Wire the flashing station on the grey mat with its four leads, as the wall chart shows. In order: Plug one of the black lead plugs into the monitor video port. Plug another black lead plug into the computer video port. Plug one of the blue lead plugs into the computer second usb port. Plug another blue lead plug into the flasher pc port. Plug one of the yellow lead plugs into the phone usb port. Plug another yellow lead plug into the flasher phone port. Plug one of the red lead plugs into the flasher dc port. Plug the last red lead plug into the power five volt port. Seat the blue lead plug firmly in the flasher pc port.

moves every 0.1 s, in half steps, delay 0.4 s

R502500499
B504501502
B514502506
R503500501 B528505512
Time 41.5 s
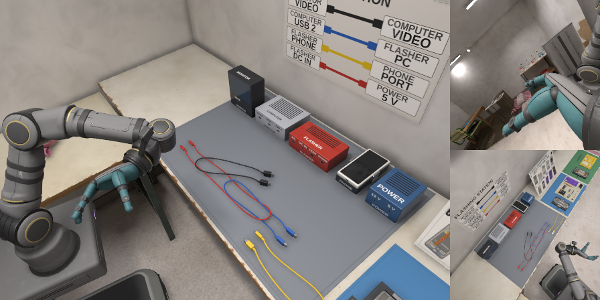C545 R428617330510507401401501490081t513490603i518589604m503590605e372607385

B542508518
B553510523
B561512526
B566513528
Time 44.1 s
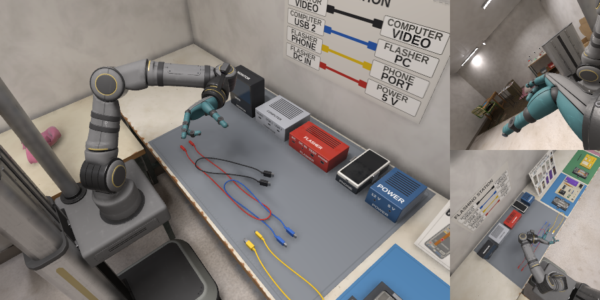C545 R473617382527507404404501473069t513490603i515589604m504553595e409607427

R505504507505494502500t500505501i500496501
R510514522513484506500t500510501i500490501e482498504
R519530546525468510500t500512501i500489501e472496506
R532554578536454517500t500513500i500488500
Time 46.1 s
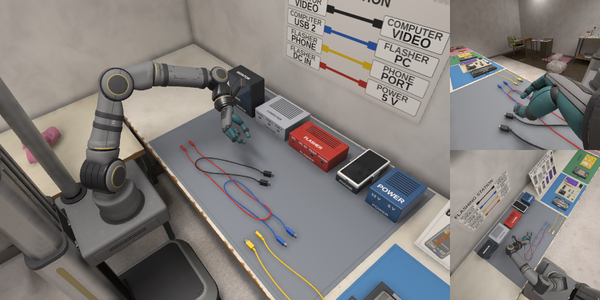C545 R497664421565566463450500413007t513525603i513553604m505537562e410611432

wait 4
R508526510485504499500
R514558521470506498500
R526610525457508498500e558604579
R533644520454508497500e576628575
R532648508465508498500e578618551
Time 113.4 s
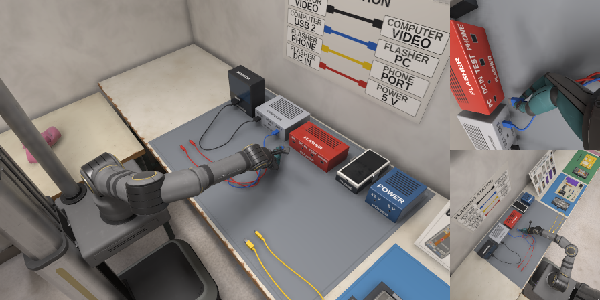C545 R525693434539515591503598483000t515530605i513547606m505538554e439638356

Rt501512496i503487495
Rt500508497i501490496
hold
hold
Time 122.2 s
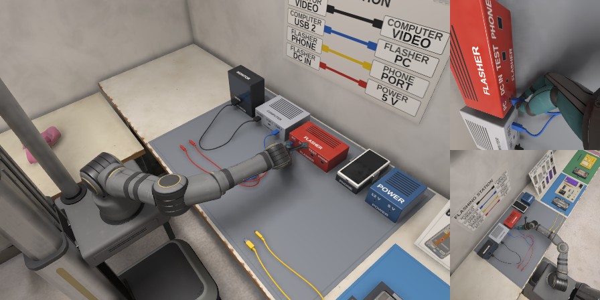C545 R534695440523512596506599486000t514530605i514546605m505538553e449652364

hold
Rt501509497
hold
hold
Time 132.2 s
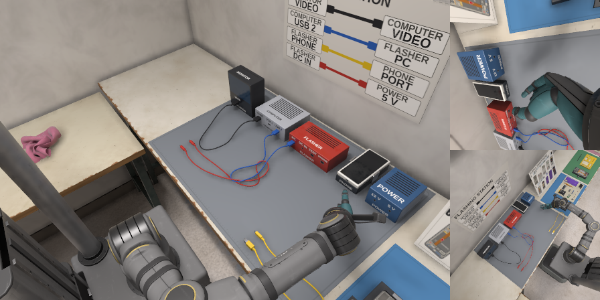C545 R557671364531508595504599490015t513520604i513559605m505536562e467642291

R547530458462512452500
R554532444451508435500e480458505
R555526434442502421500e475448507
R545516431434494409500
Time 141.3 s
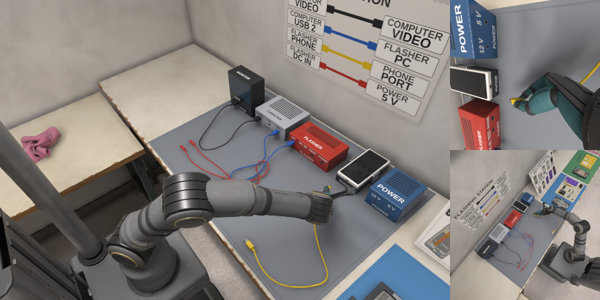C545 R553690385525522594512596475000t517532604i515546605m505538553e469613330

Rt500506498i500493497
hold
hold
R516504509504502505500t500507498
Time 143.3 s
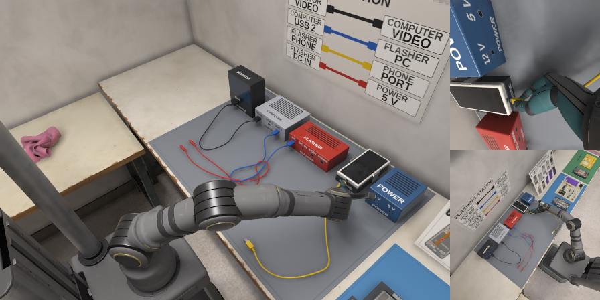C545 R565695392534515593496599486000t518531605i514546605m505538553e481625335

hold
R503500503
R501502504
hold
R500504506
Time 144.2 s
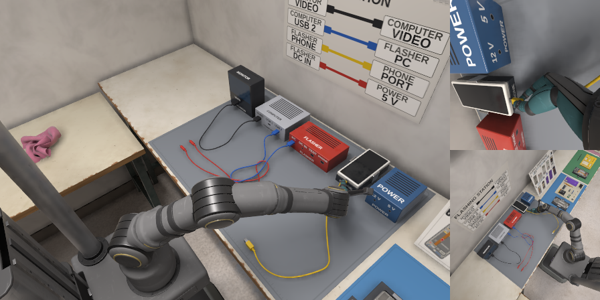C545 R567694393534517593503598481000t518531605i514546605m505538553e480624336

R505498502t501516493i503484492
R508498504t501517493i503483492
Ri502482491
hold
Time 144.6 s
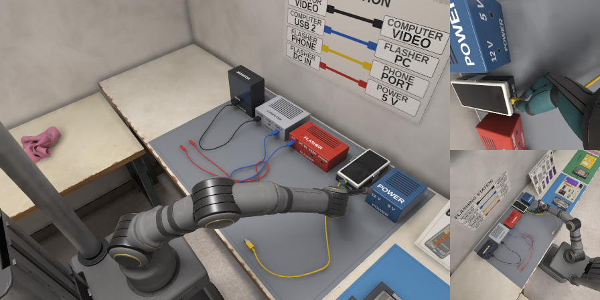C545 R567695393534517593503598481000t517531604i514546605m505538553e481624336

hold
Ri503483492
hold
hold
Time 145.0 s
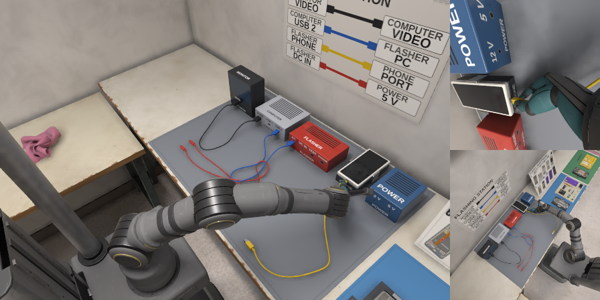C545 R567695393534516593503598482000t517532604i514546605m505538553e481625336

hold
hold
R501500504t502522490i503477488
R499502504t502523489i503475487
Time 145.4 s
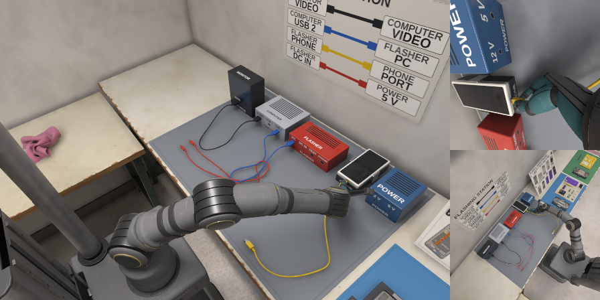C545 R567695393534516593503598482000t517532604i515546605m505538553e481625336

hold
R499500504t502524489i505477488
hold
R501498504
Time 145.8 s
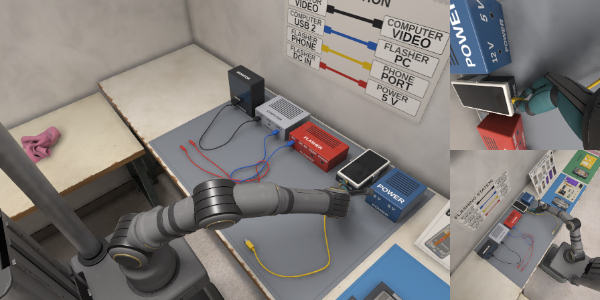C545 R567695393534516593503598482000t517532604i515546605m505538553e481625336

R503500501
hold
R504502501
R506502500
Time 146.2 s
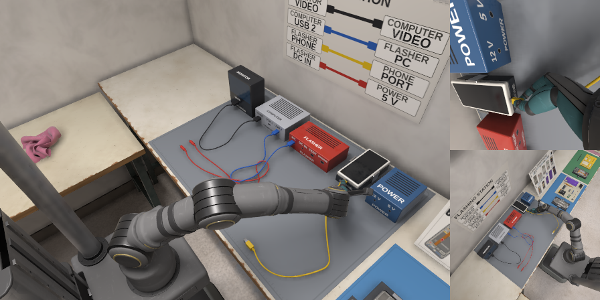C545 R567695393534516593503598482000t518532604i514546605m505538553e481625336

hold
R506500500
R505498502t498525488i505476487
R506498504
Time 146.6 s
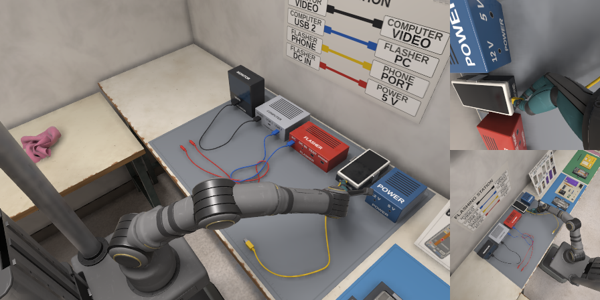C545 R567695393534516593503598482000t519532604i514546605m505538553e481625336

R505498507
R505500509
hold
hold
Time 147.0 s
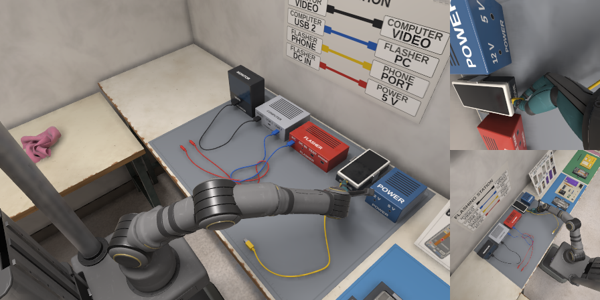C545 R567694393534516593503598482000t518532604i514546605m505538553e481625336

hold
hold
hold
Rt500528485i506472484
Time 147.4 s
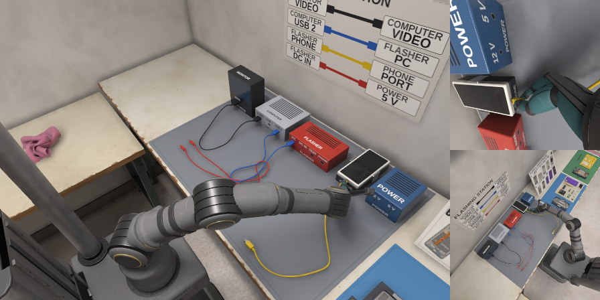C545 R567694393534516593503598482000t517532604i514546605m505538553e481625336

Rt500529484i506471483
R507500508
R508500512
R511500513
R512498515
R512498515
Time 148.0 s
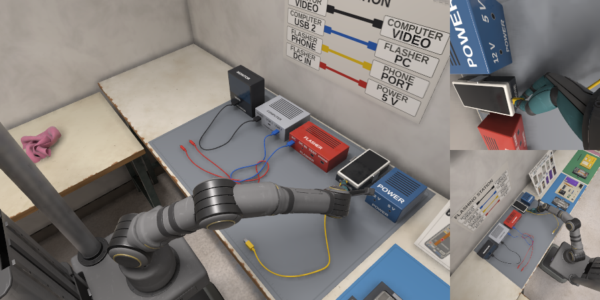C545 R567694393534516593503598482000t517533604i514547605m505538553e481625336

R512498517t502527486i507470482
R512498515
hold
R508498510
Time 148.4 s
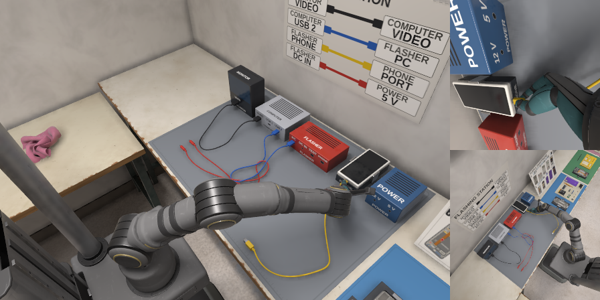C545 R568694393534516593502598482000t515534603i513547606m505538553e482626336

hold
hold
R501498504
R495500498
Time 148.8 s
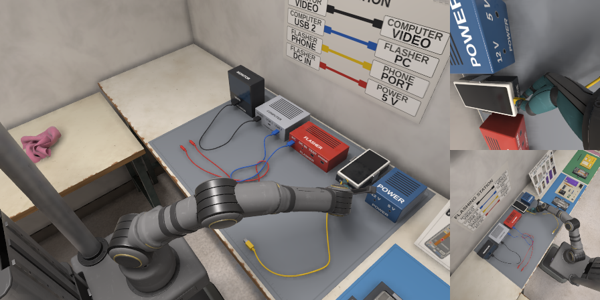C545 R569694394534516593502598482000t515534603i513548606m505538553e482626337

R493500498
R495500498
Rt502524488i506471484
Rt500517492i504478489m500500499
hold
Rt500520491i505475487
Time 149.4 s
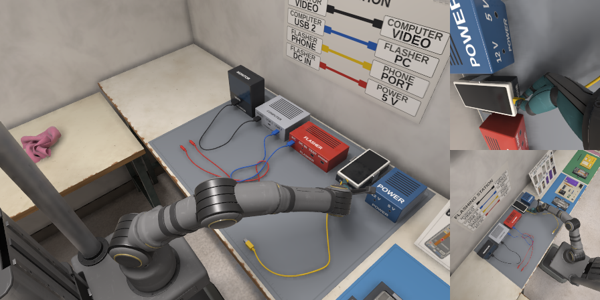C545 R568694394534516593502598482000t516534604i513548606m505538553e482626337

Rt501523489i505473485
Rt501526486i506470482m500500501
Rt502528485i507470481
Rt501528485
Rt501521490i505476488
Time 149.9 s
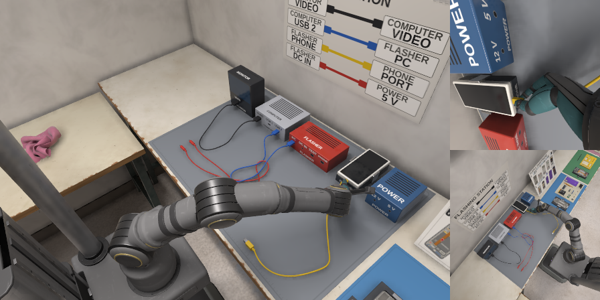C545 R568694394534516593503598482000t517533604i514547606m505538552e481625336

Rt500508497i502492497
Rt500499500i500501500
Ri500501500
Rt499498500i499501500
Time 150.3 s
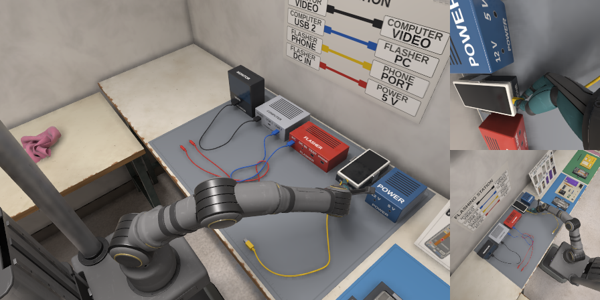C545 R568694394534516593503598482000t517533604i514546605m505538553e481625336

Rt499498500i499502500
Rt499494500i499505499m500499501
Rt498490500i500510499m500498503
Rt497492500i500508499m500498504
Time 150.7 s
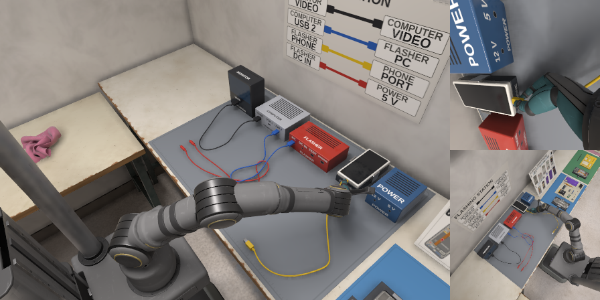C545 R568694394534516593503598482000t517531604i514549606m505538553e481625336

Ri500505500m500500506
Rt498498500m500500505
Rm500501505
R499496496m500500502
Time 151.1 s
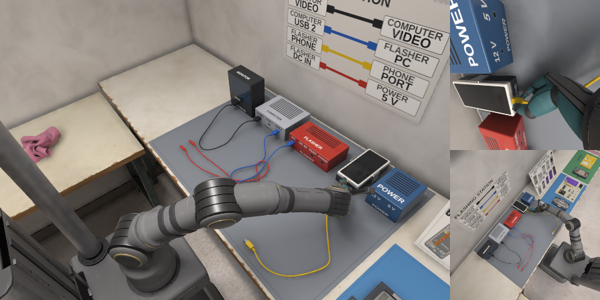C545 R568694394534516593503598482010t516524604i513556605m506536555e481625336

R489484474497498499500t499499500m500500502
R475468449494494496500m500500501
R458454424481480488500
R444448409466464476500e444438467
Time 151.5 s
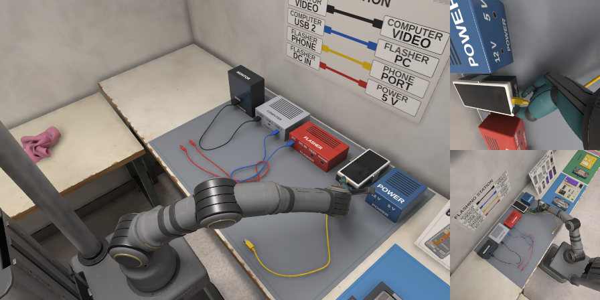C545 R568694394534516593503598482014t514521604i513559605m506536561e481625336

R431448402456448467500
R421452399451440458500
R411458398452438454500
R402464399456436448500
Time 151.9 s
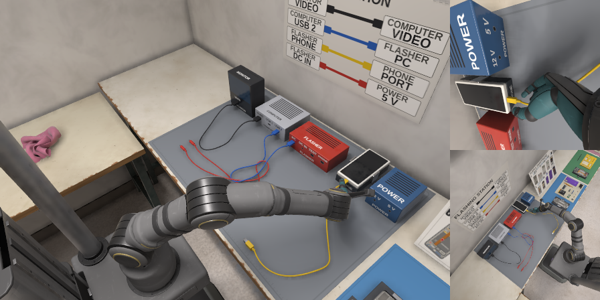C545 R564690387530519593507597478015t513520604i513559605m506536562e478621334

R394472400461436444500
R388478402466436440500
R385486405471436438500
R382492408477436436500
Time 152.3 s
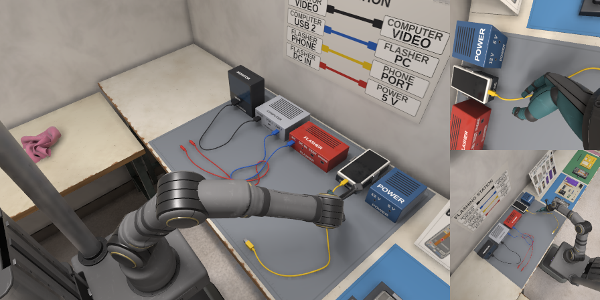C545 R554684374511535593531588463015t513520604i513559605m506536562e467611329

R384500414483436436500
R386506420491436433500
R392514428497436433500
R397518433505436432500
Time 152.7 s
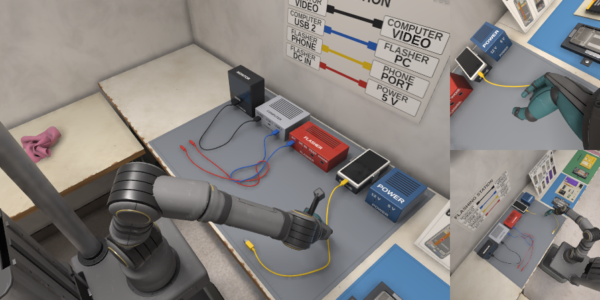C545 R535680357494552585570563466015t513520604i513559605m506536562e451602327

R407524442512436432500e499514432
R416530449519434434500
R427538462526436436500
R439544473530438441500
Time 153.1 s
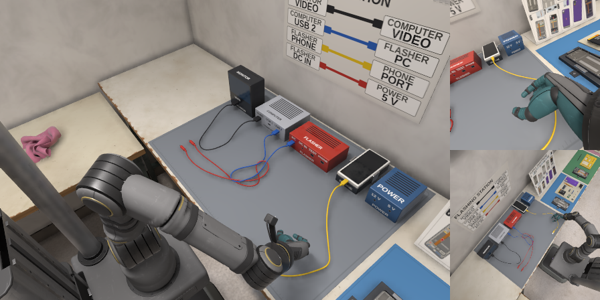C545 R517681346487560579594533491015t513520604i513559605m506536562e440598330

R454550485527448452500
R466550495522462467500
R479540501514476480500
hold
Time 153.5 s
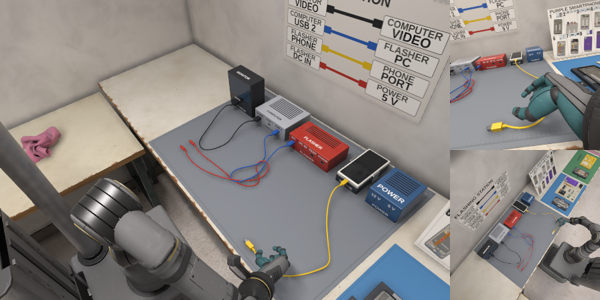C545 R505684339482559579598503520015t513520604i513559605m506536562e440601318

hold
hold
hold
hold
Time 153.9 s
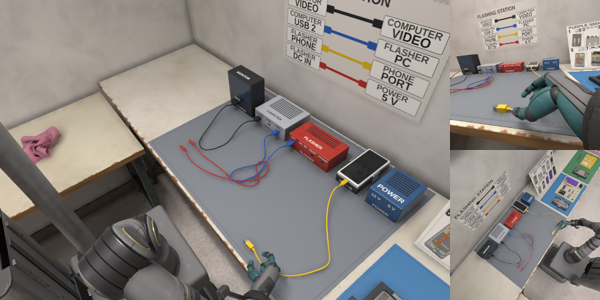C545 R498692337475553581588478541015t513520604i513559605m506536562e444611302

hold
R498500513t500501500i500499500
R497502529500498500500t501507499i501494499m500500499
R493504547500496500500t500502500i500499500m500501500
R491510558500494500500t500507499i500493499m500500499
R488520562498494501500t499497501i499502501m500500501
R490532555498494501500
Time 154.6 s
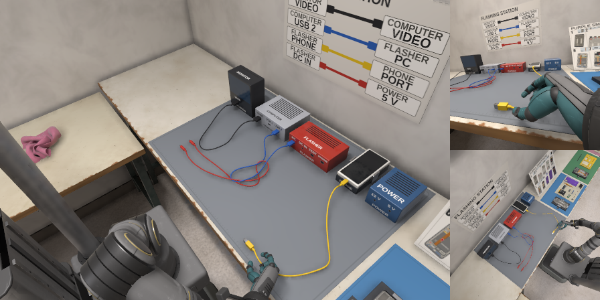C545 R498693338475553581587477543015t513520604i513559605m506536562e445612301

R493538541500494500500
R496538525
hold
R499516504
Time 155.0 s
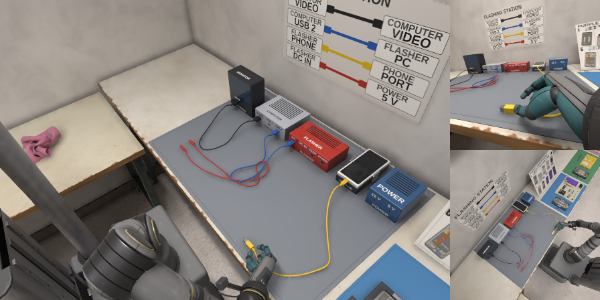C545 R497694345473553580586476545007t513525604i513554605m506536562e446612302

hold
Rt497498500
Rt496497500
Rt495496500
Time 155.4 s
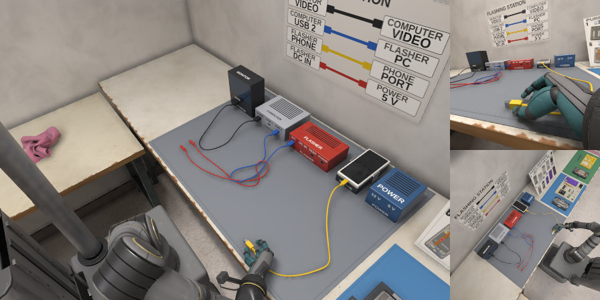C545 R496699350471553580585476547012t514522605i512558606m506536563e449615299

Rt495500501i500496500
Rt496502501i500494500
Ri501493500
Rt497504500i501493500
Rt496505500i501493500
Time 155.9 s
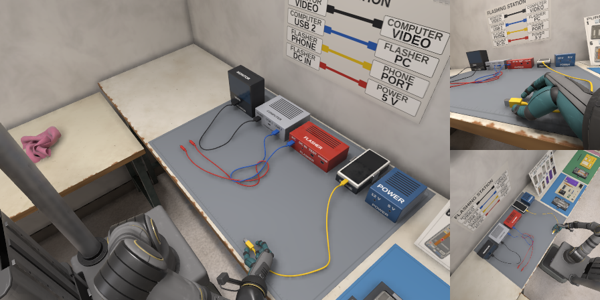C545 R496700350470553580585477547011t516523604i512558606m506536563e449615299

Rt496505500i501493500
Rt496503499i500496499
Rt496506498i501492497m500500498
Rt497511496i502489495m500500497
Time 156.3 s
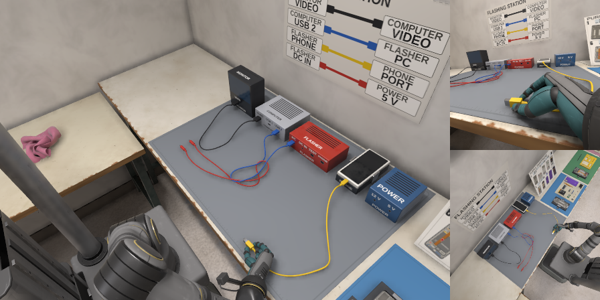C545 R496700350470553580585477547005t517525605i513550606m506536563e449615299

hold
Rm500500497
Rm500500497
hold
